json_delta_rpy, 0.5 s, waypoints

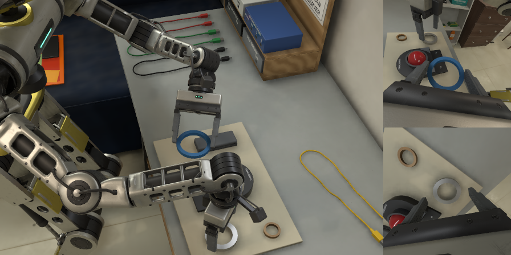R 581 -289 55, 0 0 -100, -29 -96 0, 100. L 484 -86 106, 0 -84 -55, -100 0 0, 85. Base. Camera 603 -903 1055, -10 67 -74, 99 16 1

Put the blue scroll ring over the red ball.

{"right": {"position": {"x": -0.1, "y": 0.0, "z": 0.1}}, "left": {"position": {"x": 78.3, "y": -42.1, "z": -1.3}, "rotation": {"roll": 0.0, "pitch": -0.1, "yaw": 21.7}, "grip": 0.71}, "base": {"forward": -0.1, "left": 0.0, "turn_left": 0.0}}
